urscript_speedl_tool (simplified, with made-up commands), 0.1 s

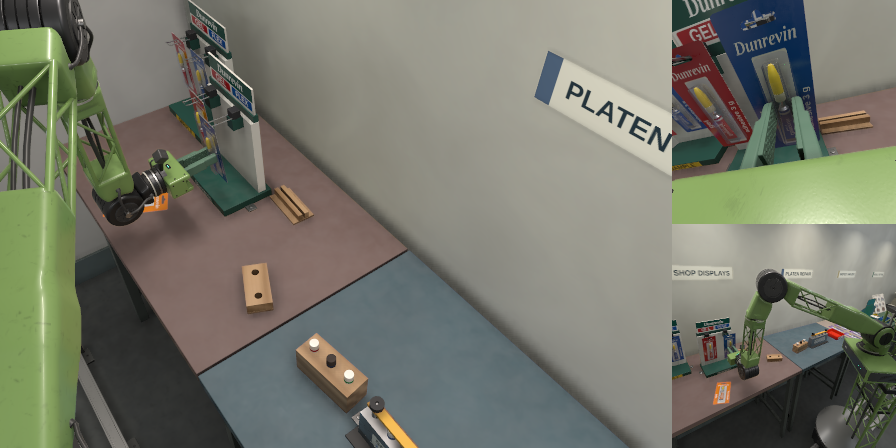R -279 866 1072, 79 -6 61, 61 0 -79, 21. Base. Camera 1844, 1 72 70, 100 -1 0

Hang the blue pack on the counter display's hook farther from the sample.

speedl(in_tool([-0.009, -0.003, 0.045, 0.00, 0.00, 0.00]), a=5)
rq_move(206)
set_base([0.000, 0.000, 0.00])
